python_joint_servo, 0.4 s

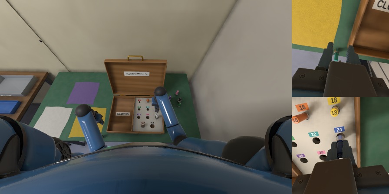R joints -19 6 97 0 -103 19, 454 -91 86, 0 0 -100, 0 -100 0, 15. L joints 27 -13 123 0 -110 -28, 315 336 118, 0 0 -100, -1 -100 0, 35. Torso joints 815. Base. Head 0 60. Camera 97 0 874, 50 0 -87, 0 -100 0
right.servo_j([-0.324, 0.112, 1.689, -0.003, -1.804, 0.324])
right.gripper.move(0.015)
left.servo_j([0.478, -0.231, 2.149, 0.005, -1.920, -0.482])
left.gripper.move(0.035)
torso.move(0.815)
base.move(0.000, 0.000, 0.000)
head.move(0.000, 1.052)

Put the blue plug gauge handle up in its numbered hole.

right.servo_j([-0.323, 0.112, 1.680, -0.003, -1.793, 0.322])
right.gripper.move(0.000)
